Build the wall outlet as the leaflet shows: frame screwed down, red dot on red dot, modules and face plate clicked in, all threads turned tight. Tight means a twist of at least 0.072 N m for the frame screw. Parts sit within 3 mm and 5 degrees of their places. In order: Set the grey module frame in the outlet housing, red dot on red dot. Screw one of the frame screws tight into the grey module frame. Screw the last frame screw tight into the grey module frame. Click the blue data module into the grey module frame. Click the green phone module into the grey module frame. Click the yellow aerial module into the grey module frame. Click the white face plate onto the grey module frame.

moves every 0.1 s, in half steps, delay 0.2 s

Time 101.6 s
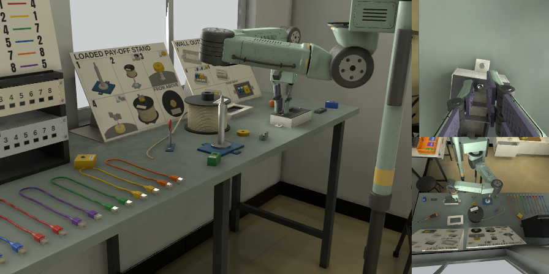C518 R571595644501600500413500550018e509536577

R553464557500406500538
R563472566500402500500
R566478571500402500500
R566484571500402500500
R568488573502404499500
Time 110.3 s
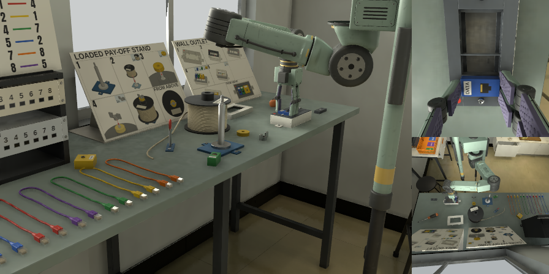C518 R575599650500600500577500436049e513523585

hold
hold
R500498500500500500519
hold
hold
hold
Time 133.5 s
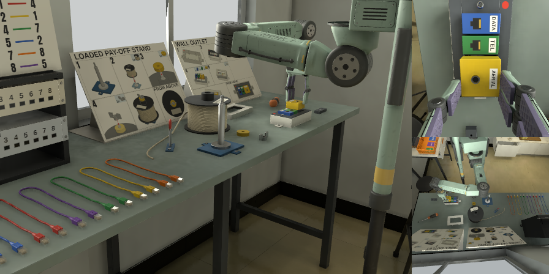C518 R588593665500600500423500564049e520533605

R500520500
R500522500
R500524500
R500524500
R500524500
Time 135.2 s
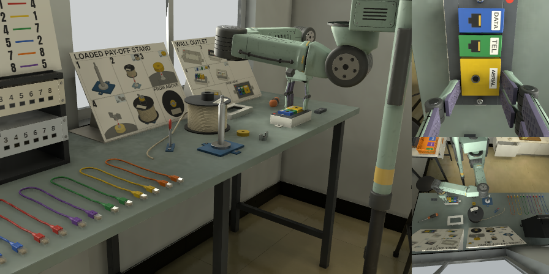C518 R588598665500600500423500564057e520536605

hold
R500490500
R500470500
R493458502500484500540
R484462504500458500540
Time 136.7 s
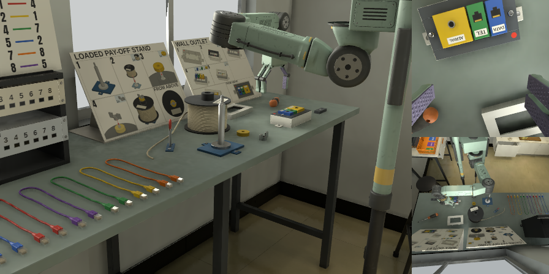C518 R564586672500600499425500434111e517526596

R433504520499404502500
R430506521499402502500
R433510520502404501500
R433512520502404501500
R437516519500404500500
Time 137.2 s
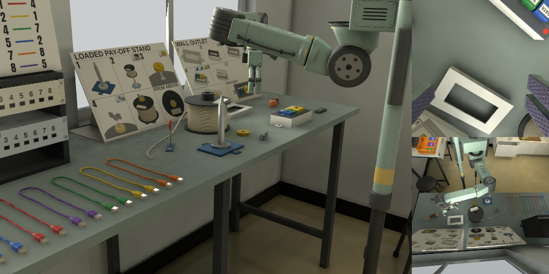C518 R546588678500600500503500400111e516523593

R444520518500408500500
R453526515501422502500
R462532511501442502500
R478534507500466500500
R489536503500484500500
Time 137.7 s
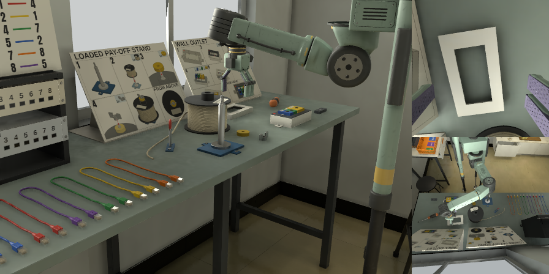C518 R531593682500600500574500433111e516524593

R498530499
hold
hold
hold
R499516502
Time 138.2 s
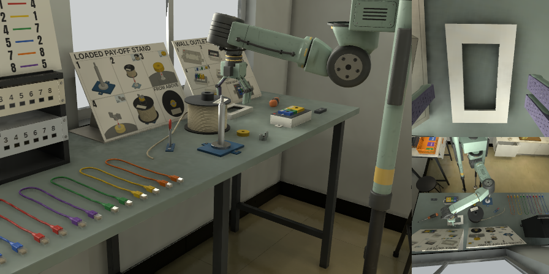C518 R529600683500600500581500441111e516527594

R501530502
R502534501
R502526499
R501524498
R500522500
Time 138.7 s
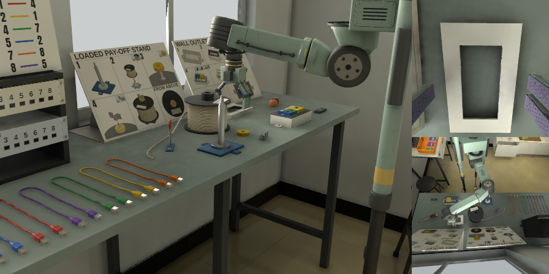C518 R529605683500600500581500441111e516529595

hold
R500504500
R500500500
R500500500500500500470
hold
hold
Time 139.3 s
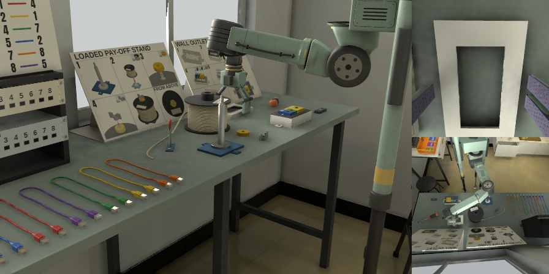C518 R529608683500600500581500441111e516531595

hold
hold
hold
hold
hold
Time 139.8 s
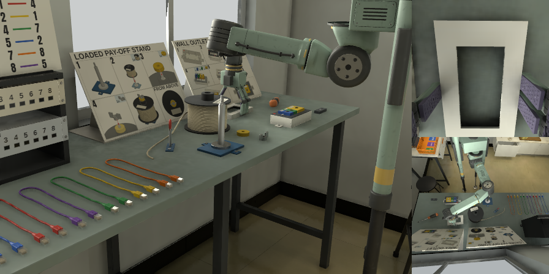C518 R529608683500600500581500441092e515531595

R500494500
R500482500
R500466500
R500450500
R500444500
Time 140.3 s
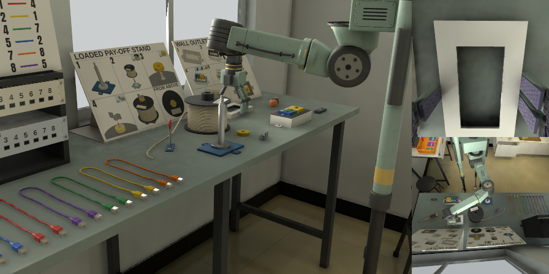C518 R529607683500600500581500441092e516531595

R500450500
R500466500
R500486500
hold
hold
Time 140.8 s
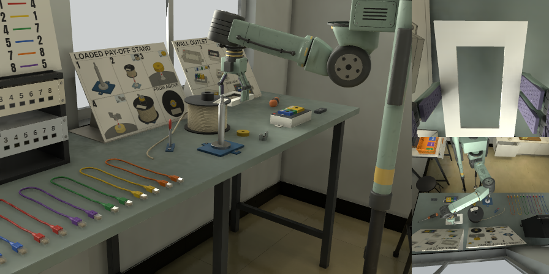C518 R529595683500600500581500441092e516525594

hold
R517480492500502500500
R538462481
R566458468500502500500
R590468457500502500500
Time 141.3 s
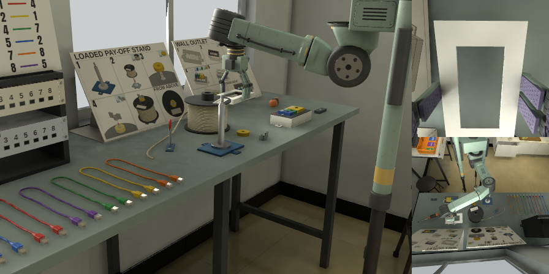C518 R532592682500600500580500440092e516524593

R604480450500504500500
R604488449
R607496447499504498500
R609502446e500506506
R604510450e500518516
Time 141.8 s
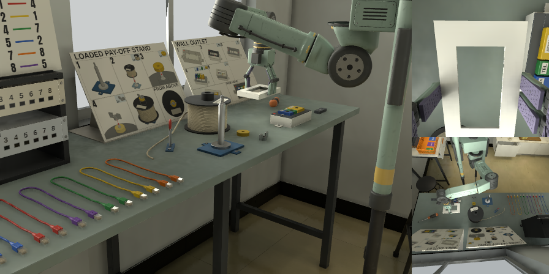C518 R556586670499600501579501439092e517516589

R595518454498502499500e503514521
R576528464498504499500e507508522
R550534476
R526536488
R509534496
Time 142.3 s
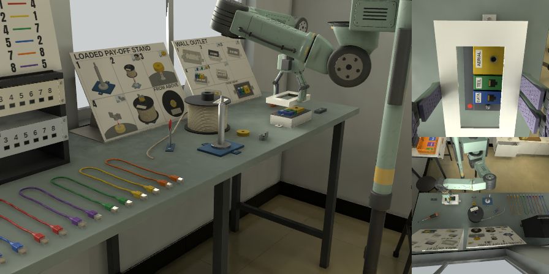C518 R579590658499600500577501436092e518517592

R500520500
hold
hold
hold
R500508500
R500516500
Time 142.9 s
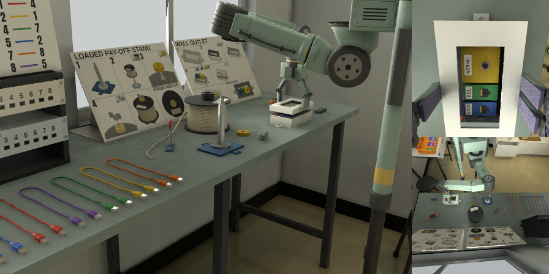C518 R581596657500600500577500436092e518520594

R500522500
R500520500
R500520500
R500520500
R498520499
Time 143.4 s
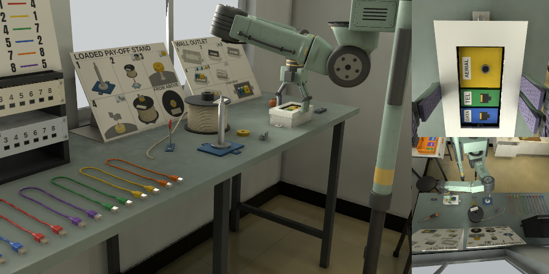C518 R581600657500600500577500436092e518521595

R498526499
R498528499500500500500
hold
hold
hold
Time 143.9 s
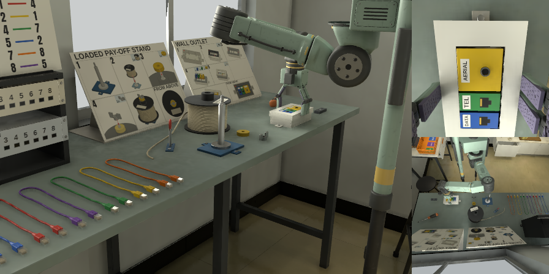C518 R581601657500600500577500436092e518522596

R498516499
R498508499
R498502499
R498494499
hold
hold
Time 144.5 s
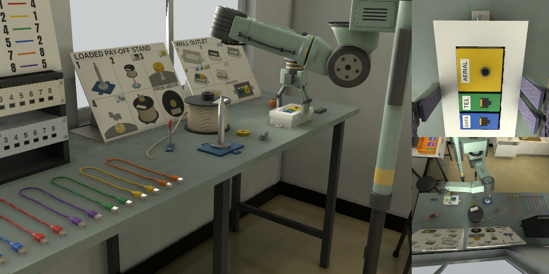C518 R581602657500600500577500436092e518522595

R498494499500500500518
hold
R498494499
hold
hold
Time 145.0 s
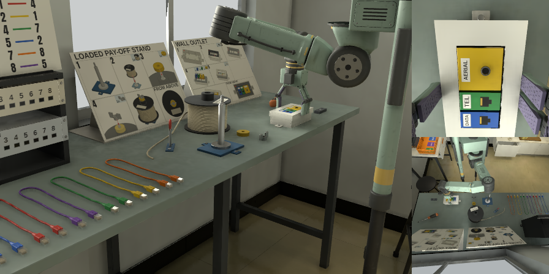C518 R581601657500600501577500436097e518522595

hold
R500498500
R500486500
R500468500
R500442500
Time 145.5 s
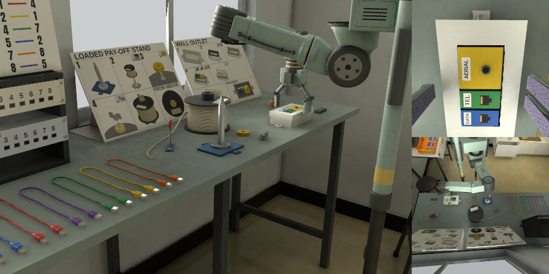C518 R581600657500600500577500436110e518522595

R501422498
R504406486e503464480
R505404474e495490480
R505418464e491496477
R504444460e496490476
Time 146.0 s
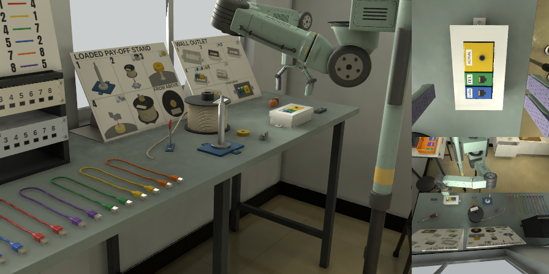C518 R581582656500600501577500436110e518515591

R504466460
R504486468
R503498482
hold
hold
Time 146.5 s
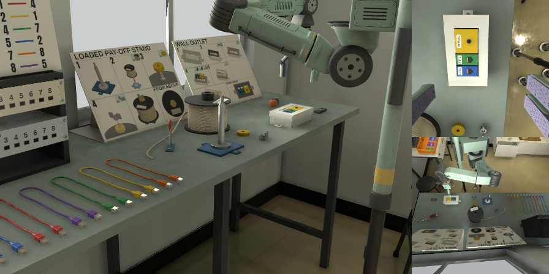C518 R583571646500600501577501436110e516513585

R500500500
hold
hold
hold
hold
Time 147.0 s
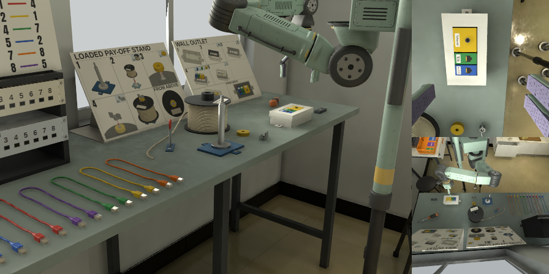C518 R583571646500600500577500436110e516513584

hold
hold
hold
hold
hold
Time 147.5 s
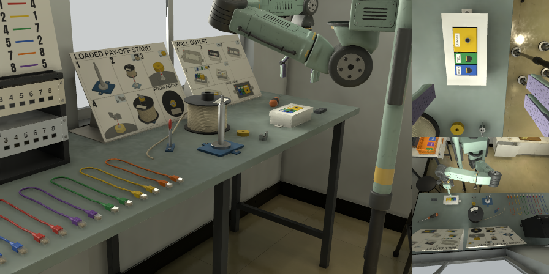C518 R583571646500600500577500436110e516513584

done
